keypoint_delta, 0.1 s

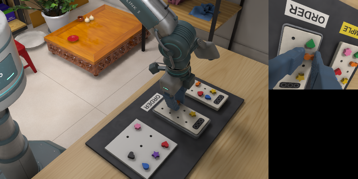R 138 614 615, 14 98 16, 62 -21 76, 19. Camera 660, 0 68 73, 100 0 0

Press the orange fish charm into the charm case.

R500499500504499505497502496
